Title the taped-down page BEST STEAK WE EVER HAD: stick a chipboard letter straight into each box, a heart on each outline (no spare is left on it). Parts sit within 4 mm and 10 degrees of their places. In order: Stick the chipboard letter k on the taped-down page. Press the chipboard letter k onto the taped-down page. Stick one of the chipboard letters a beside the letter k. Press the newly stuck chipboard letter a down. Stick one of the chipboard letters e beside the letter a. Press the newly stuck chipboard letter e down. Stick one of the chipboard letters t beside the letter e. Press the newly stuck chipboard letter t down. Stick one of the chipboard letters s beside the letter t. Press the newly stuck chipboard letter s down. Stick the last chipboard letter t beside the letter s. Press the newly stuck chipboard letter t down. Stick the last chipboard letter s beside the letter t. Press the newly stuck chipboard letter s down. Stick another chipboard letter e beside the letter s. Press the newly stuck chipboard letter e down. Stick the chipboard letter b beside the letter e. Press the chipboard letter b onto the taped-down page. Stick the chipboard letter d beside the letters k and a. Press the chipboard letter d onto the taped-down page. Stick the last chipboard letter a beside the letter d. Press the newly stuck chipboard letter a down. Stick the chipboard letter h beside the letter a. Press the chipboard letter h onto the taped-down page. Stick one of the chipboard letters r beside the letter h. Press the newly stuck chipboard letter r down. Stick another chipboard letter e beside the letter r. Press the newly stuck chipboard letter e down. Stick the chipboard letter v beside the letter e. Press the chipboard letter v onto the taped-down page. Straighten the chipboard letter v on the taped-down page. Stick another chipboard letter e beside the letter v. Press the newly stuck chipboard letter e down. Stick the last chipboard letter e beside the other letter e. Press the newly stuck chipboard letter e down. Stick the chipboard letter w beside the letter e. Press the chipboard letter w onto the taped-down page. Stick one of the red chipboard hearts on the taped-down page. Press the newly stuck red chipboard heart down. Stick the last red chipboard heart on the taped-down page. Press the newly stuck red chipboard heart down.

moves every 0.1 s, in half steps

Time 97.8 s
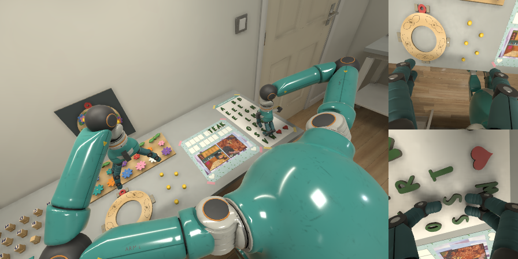C544 R564677420500600500526500404035t500473629i512526631m488526631e637605422 L434620335501600500583499556126t500575645i512426647m488426647e420597270

R499506502
R499504502
R500502500
hold
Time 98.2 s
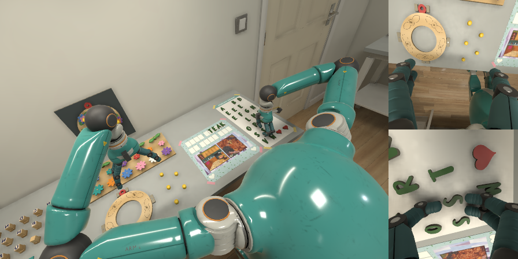C544 R563678420500600500526500404035t500473629i512526631m488526631e637606422 L434620335501600500583499556126t500575645i512426647m488426647e420597270

Rt500505500i500496500m500496500
Rt500506500i500495500m500495500
Ri500495500m500495500
Rt500498500i500495500m500495500
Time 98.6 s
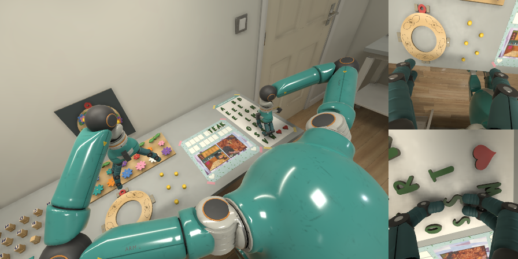C544 R563678420500600500526500404027t500477630i512522631m488521631e637606422 L434620335501600500583499556126t500575645i512426647m488426647e420597270

Rt500499500i500499500m500500499
Rt500501499i500499499m500500499
Rt500501499i500500499
Rt500502499i500498499m500499500
R500498500
R498494499
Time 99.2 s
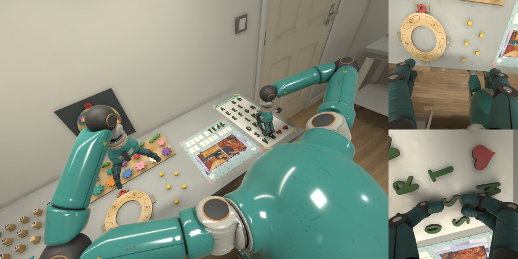C544 R563678420500600500526500404026t500477629i512521630m488520630e637606422 L434620335501600500583499556126t500575645i512426647m488426647e420597270

R493490501m500499500
R479484503e479500512
R461482504e459502523
R436484506t500502500e434518538
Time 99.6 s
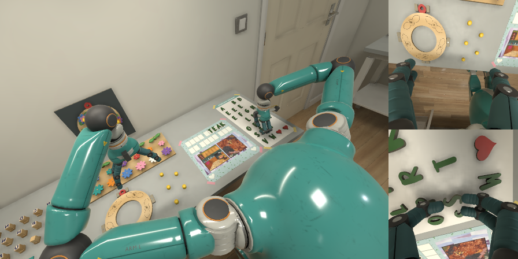C544 R559675420500600500526500404026t500477629i512521630m488519630e633606425 L434620335500600500583500556126t500575645i512426647m488426647e420597271

R417486508e414526544
R405490510e403524544
R397492510
R394492511
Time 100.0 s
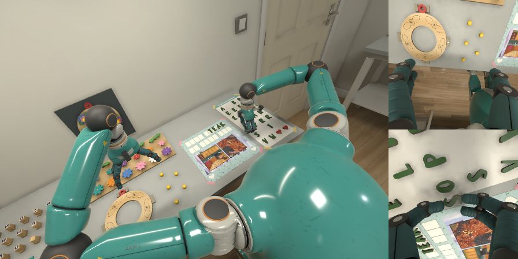C544 R539672422500600500526500404026t500477630i512521630m488519630e613611434 L434620335500600500583500556126t500575645i512426647m488426647e420597271

R397496510
R397496510
R397498510
R395502509
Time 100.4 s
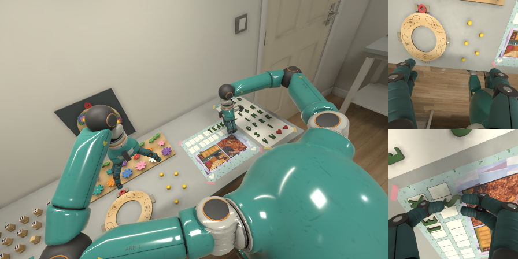C544 R516671424500600499526499404026t500477630i512521630m488519630e590615437 L434620335500600500583500556126t500575645i512426647m488426647e420597271

R397506510
R401508510
R408510509502500501500
R427512506
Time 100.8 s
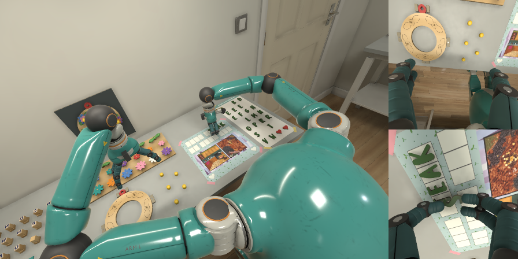C544 R495673426501600499526499404026t500477630i512521630m488519630e569617433 L434620335500600500583500556126t500575645i512426647m488426647e420597271

R447512505t500502499i500497500m500499500
R472508503
hold
hold
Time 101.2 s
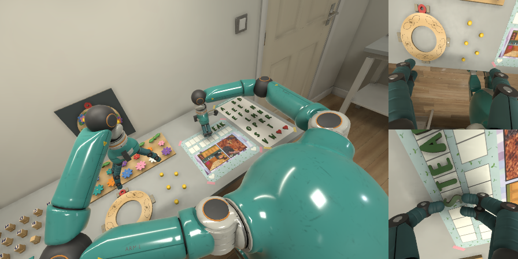C544 R487674426500600500526500404025t500477629i512521631m488518630e562619431 L434620335501600500583499556126t500575645i512426647m488426647e420597271

hold
R501506503500506500500
R501512503500512500500e500498500
R502514501
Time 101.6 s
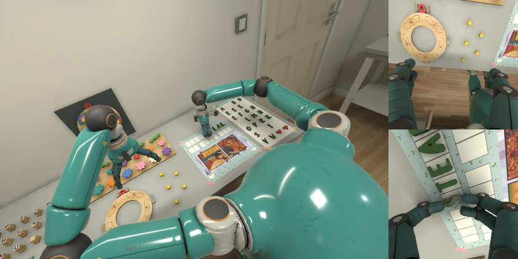C544 R488676426500600500522500402025t500477629i512521631m488518630e562619431 L434620335501600500583499556126t500575645i512426647m488426647e420597271

R500510500
R500508500
R500504500
Rt500501500i500499500
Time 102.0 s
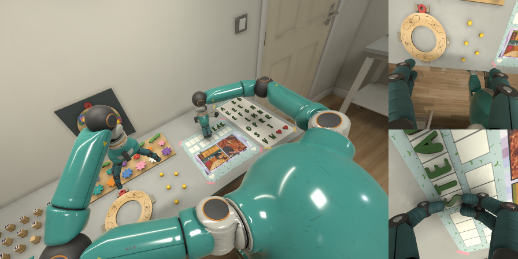C544 R488677426500600500521500402025t500477629i512521631m488518630e562619431 L434620335501600500583499556126t500575645i512426647m488426647e420597270

Rt500499500i500501500m500501500
Rt500498500i500502500m500502500
Rt500497500i500503500m500503500
Rt500498500m500504501
Rm500504501
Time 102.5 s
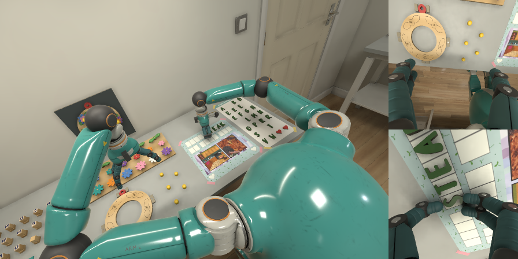C544 R488677426500600500521500402030t500475630i512523631m488521630e562619431 L434620335501600500583499556126t500575645i512426647m488426647e420597270

hold
Ri500500499
R500494500t500501500
R501490498
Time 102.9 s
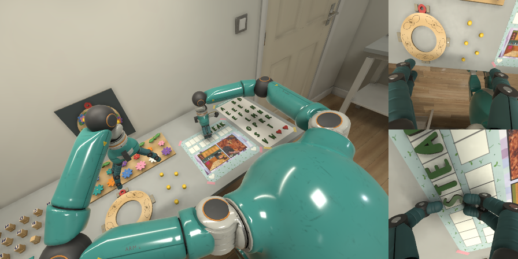C544 R488676426500600500521500402031t500475630i512523631m488523631e562619431 L434620335501600500583499556126t500575645i512426647m488426647e420597270

R503492488
R508496477
R510500478
R507504484
